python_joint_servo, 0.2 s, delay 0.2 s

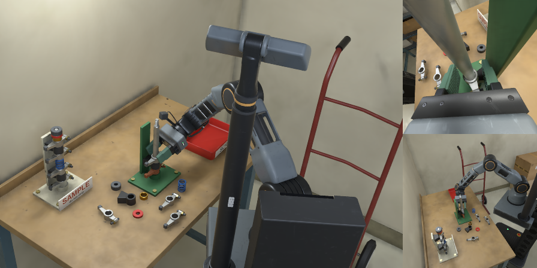R joints -30 49 91 64 79 41, 380 380 110, -61 66 -43, 74 68 -1, 47. Torso joints 538. Base. Camera -984 293 1202, 81 -4 -59, 2 -100 8
arm.servo_j([-0.529, 0.848, 1.588, 1.124, 1.372, 0.712])
arm.gripper.move(0.047)
torso.move(0.538)
base.move(0.000, 0.000, 0.000)

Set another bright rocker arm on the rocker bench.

arm.servo_j([-0.534, 0.845, 1.599, 1.136, 1.360, 0.708])
arm.gripper.move(0.007)
